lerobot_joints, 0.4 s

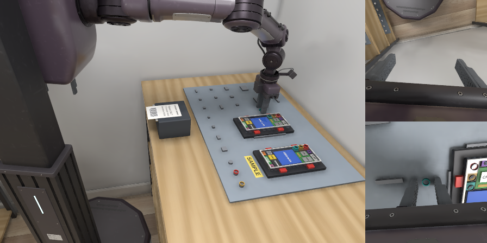R joints 68 90 -99 63 -62 13 -39, 296 -686 22, 0 0 -100, -96 -29 0, 29. L joints -28 -5 -12 134 -30 -109 37, 281 122 51, 0 0 -100, 0 100 0, 110. Torso joints 783. Base. Camera -590 -437 588, 80 6 -60, 9 -100 2
{"right_j1.pos": 67.8, "right_j2.pos": 89.6, "right_j3.pos": -98.8, "right_j4.pos": 63.4, "right_j5.pos": -61.7, "right_j6.pos": 13.2, "right_j7.pos": -39.3, "right_grip.pos": 27, "left_j1.pos": -28.2, "left_j2.pos": -4.9, "left_j3.pos": -11.7, "left_j4.pos": 133.9, "left_j5.pos": -30.4, "left_j6.pos": -109.5, "left_j7.pos": 37.0, "left_grip.pos": 100, "t1.pos": 783.5, "forward.pos": 0.0, "left.pos": 0.0, "turn_left.pos": 0.0}

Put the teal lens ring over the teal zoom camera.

{"right_j1.pos": 67.8, "right_j2.pos": 89.3, "right_j3.pos": -98.8, "right_j4.pos": 63.2, "right_j5.pos": -61.8, "right_j6.pos": 13.2, "right_j7.pos": -39.9, "right_grip.pos": 11, "left_j1.pos": -28.2, "left_j2.pos": -4.9, "left_j3.pos": -11.7, "left_j4.pos": 133.9, "left_j5.pos": -30.4, "left_j6.pos": -109.5, "left_j7.pos": 37.0, "left_grip.pos": 100, "t1.pos": 783.5, "forward.pos": 0.1, "left.pos": 0.0, "turn_left.pos": 0.0}
